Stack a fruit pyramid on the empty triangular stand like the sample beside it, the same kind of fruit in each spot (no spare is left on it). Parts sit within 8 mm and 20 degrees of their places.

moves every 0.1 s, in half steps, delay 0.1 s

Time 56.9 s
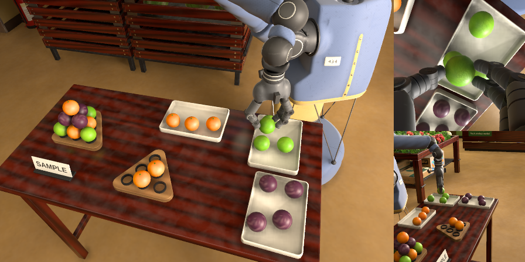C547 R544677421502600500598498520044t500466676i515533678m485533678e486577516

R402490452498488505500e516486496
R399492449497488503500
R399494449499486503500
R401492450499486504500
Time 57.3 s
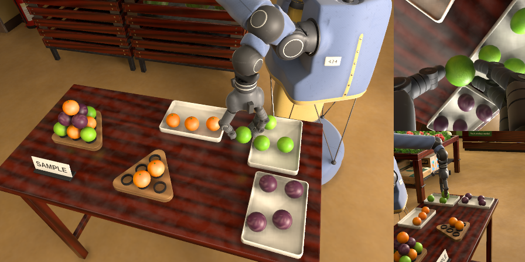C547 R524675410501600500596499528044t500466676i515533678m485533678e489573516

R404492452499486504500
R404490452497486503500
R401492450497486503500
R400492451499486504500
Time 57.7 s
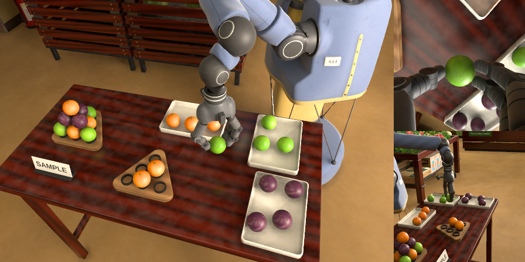C547 R503674400501600500592499538044t500466676i515533678m485533678e492572510

R401492450499488504500
R403492450499490503500e506516440
R402492452499490503500e505520437
R405496453499490503500e512518432
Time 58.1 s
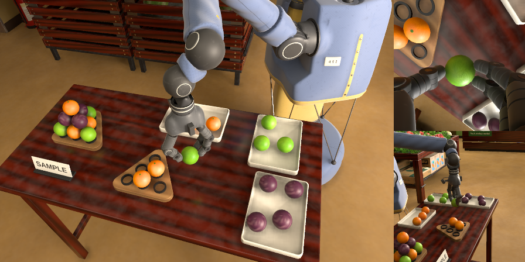C547 R482673389501600501589499546044t500466676i515533678m485533678e495573500

R410498456
R428504464499496504500
R450510473499496504500
R474508488
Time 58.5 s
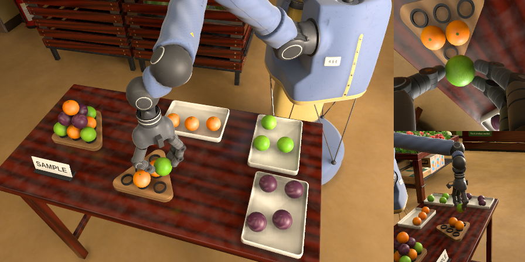C547 R463673379501600501586499551044t500466676i515533678m485533678e498576487

hold
hold
R503496501498500501500
R502500499
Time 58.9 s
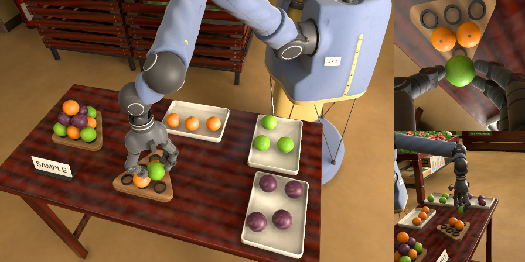C547 R460675378500600500586500552044t500466676i515533678m485533678e499577485

R503518501
R503538501
R501548502
R499548504
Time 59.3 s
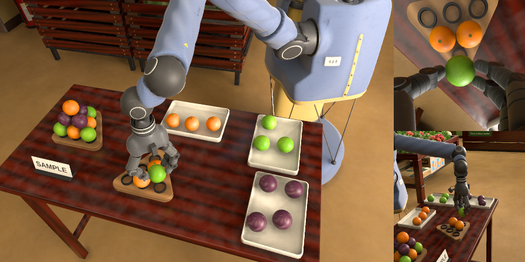C547 R460679377500600500586500552044t500466676i515533678m485533678e496579485

R500542506
R499532504
R501524504
R501516504
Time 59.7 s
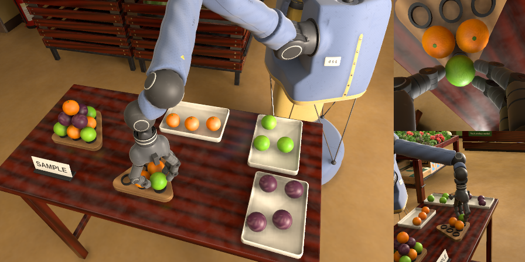C547 R459689378500600500586500552044t500466676i515533678m485533678e492583486

hold
R501498502
hold
hold
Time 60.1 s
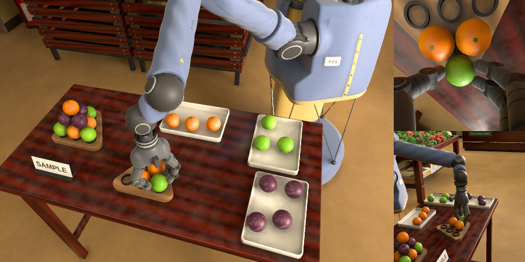C547 R459691378500600500586500552044t500466676i515533678m485533678e490584486

Rt500506499i500495499m500496500
R503500501t500502500i500498500m500499500
R503498501t500499500i500501500m500501500
R501494504t500498500i500502500m500502500
R503478508t500497500i500504500m500504500
R504458518t500496500i500504500m500505500
R505444545t500490500i500510500m500510500
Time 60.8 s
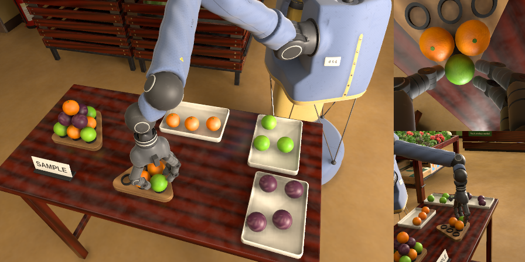C547 R459689378500600500586500552050t500463677i515536678m485536678e491584486

R507446572
R510464594500498500500
R511482602500494500500
R511494607502492499500
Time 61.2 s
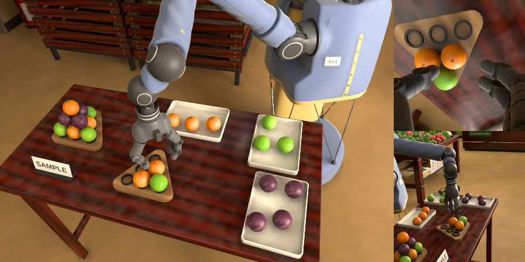C547 R461681394500600499585501553067t500454677i515544678m485544678e489578501

R510496611502490499500
R512498610502488499500
R513498612502488499500
R511498613503486501500
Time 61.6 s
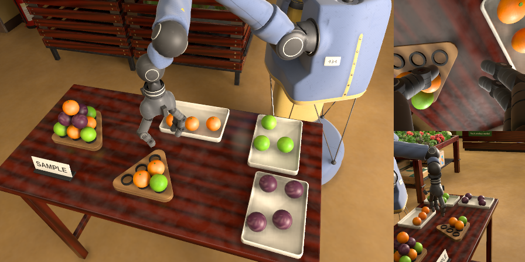C547 R463680417500600499581501559068t500454677i515545678m485544678e484577525

R511496613503486501500
R511498609504488499500
R510502605504490499500
R507510585502492499500
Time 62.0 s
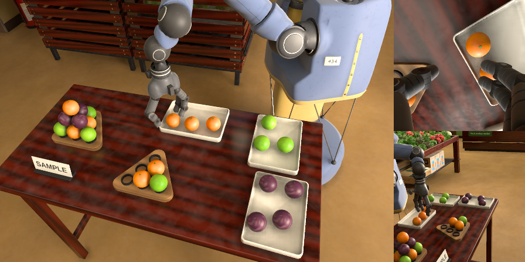C547 R465681440500600499575501566068t500454677i515545678m485545678e483577547

R507514561
R503512533502498499500
hold
hold
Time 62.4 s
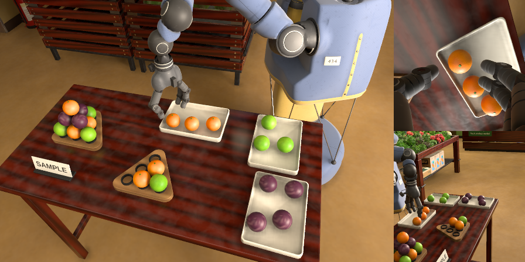C547 R465684451500600499573501568068t500454677i515545678m485545678e483579560

hold
R503516501t500503500i500496500m500497500
R503536501t500505500i500495500m500495500
R502546499i500495500
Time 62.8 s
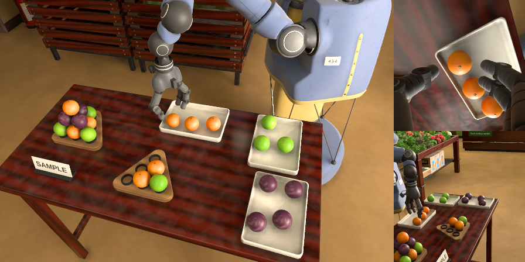C547 R465686451500600500573500568066t500455677i515543678m485544678e483579560

R502542499t500505500i500495500m500495500
R503534501t500505500i500494500m500495500
R503524501t500505500m500495500
R503512501t500505500i500494500m500495500
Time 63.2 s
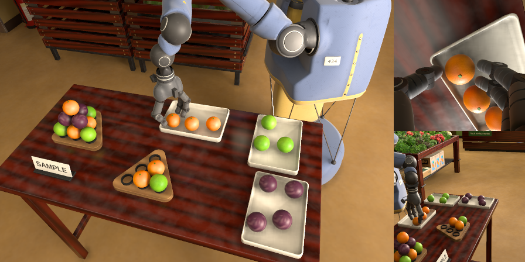C547 R465695451500600500573500568054t500461677i515537678m485538678e479584558

Rt500505500i500494500m500495500
Rt500500499i500499500m500495500
Rt500501500i500498499m500499500
Rt500504499i500496499m500499500
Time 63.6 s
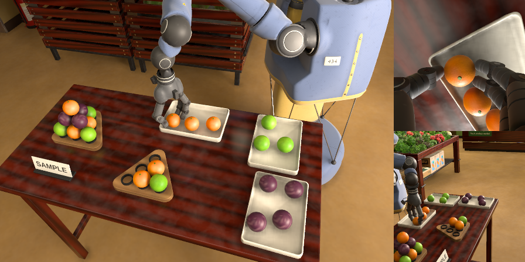C547 R465696451500600500573500568049t500463677i515535679m485534678e478585558

Rt500508499i500494499m500497499
Rt500510498i500493499m500495499
hold
Ri500492498m500494499
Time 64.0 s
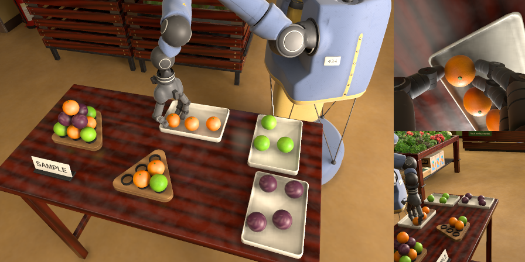C547 R465696451500600500573500568047t500465677i515534678m485533678e478585558

hold
hold
R503494501
R501488502
